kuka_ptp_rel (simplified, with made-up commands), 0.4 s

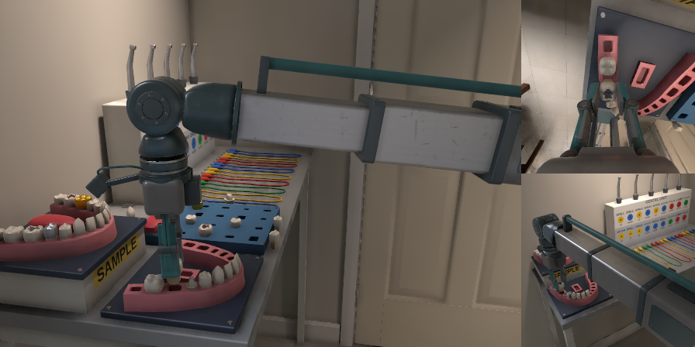R joints -12 97 144 145 0 -97 -3, 777 151 934, -1 0 -100, 26 -97 0, 25. Torso joints 584. Base. Camera 538 674 1241, 19 -94 -30, -98 -20 -1

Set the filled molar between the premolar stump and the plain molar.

PTP_REL {A1 -0.01, A2 -0.28, A3 0.0, A4 0.0, A5 0.00, A6 0.28, A7 0.01}
GRIP(24.1)
